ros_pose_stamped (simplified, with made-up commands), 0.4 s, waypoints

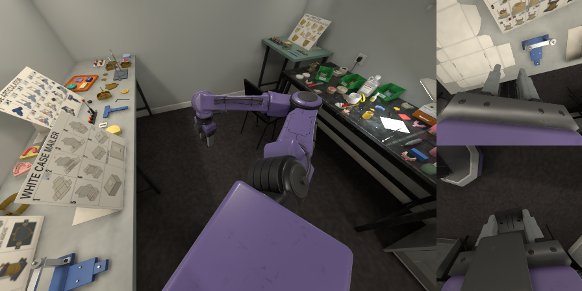R 402 -398 145, 0 0 -100, 96 -28 0, 53. L 400 402 352, 0 0 -100, 46 -89 0, 35. Base. Head -55 52. Camera 94 -61 674, 36 -50 -79, -82 -58 0
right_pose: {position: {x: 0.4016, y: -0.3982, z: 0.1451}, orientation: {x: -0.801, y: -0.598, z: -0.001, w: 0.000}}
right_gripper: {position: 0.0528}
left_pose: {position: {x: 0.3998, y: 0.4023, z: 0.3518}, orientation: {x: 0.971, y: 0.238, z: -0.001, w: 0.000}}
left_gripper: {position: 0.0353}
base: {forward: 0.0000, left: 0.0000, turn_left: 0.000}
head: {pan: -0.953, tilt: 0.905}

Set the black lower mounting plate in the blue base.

right_pose: {position: {x: 0.4015, y: -0.3987, z: 0.1451}, orientation: {x: -0.801, y: -0.598, z: -0.002, w: 0.000}}
right_gripper: {position: 0.0428}
left_pose: {position: {x: 0.3998, y: 0.4017, z: 0.3520}, orientation: {x: 0.971, y: 0.238, z: -0.001, w: -0.001}}
base: {forward: 0.0072, left: 0.0006, turn_left: 0.161}
